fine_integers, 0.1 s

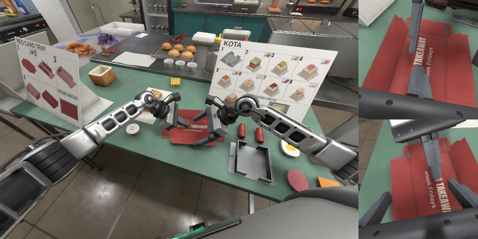R 396 -165 34, 24 63 -74, 95 -31 5, 110. L 450 -139 17, -15 -72 -68, -95 30 -11, 0. Base. Head -15 49. Camera 112 -19 463, 63 -17 -76, -25 -97 0
39580,-16502,3442,-21037,-15591,-8469,11000,44961,-13948,1690,13989,-20074,7291,0,0,0,0,-2555,8600

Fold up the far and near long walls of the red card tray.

39097,-16276,2937,-21145,-15547,-8712,11000,44791,-13629,15,14165,-20232,6895,0,4,4,-1,-2541,8595
